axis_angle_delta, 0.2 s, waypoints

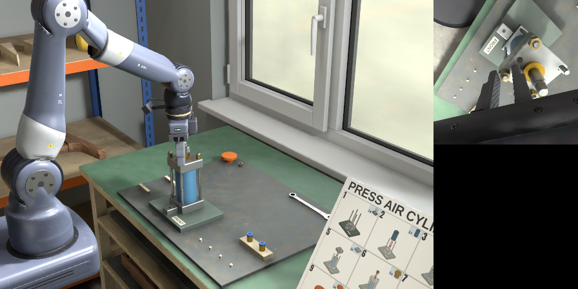R 446 -1 194, 0 0 -100, 57 82 0, 20. Base. Camera -233 -1166 826, 52 76 -40, 82 -57 -2

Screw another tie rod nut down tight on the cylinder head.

position: 0.0 0.1 0.0; rotation: 0.00 0.00 1.00 28.5
base: 0.0 0.0 0.0
